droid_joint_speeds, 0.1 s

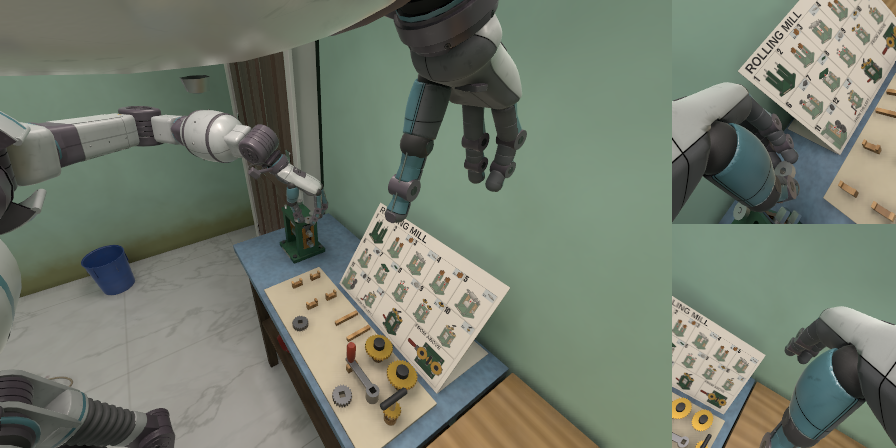R joints 14 119 20 118 -79 60 -140, 579 -381 566, 0 0 -100, 100 0 0, 119, tips 21 -14 152, 30 130 154, 6 130 155. L joints 92 55 -83 117 61 -58 35, 664 129 229, 2 0 -100, -84 54 -2, 16, tips 21 -38 154, 34 -72 155, 9 -77 155. Torso joints 528. Camera 311 -566 721, 46 70 -56, 83 -55 -1

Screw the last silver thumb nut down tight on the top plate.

[-0.02, 0.00, 0.00, 0.00, 0.00, -0.01, 0.00, 0.00, 0.000, 0.000, 0.000, 0.000, 0.000, 0.000, 0.000, 0.000, 0.000, -0.03, 0.45, 0.03, -0.23, 0.77, 0.31, -1.22, 0.99, 0.000, 0.000, 0.000, 0.000, 0.000, 0.000, 0.000, 0.000, 0.000, 0.002]
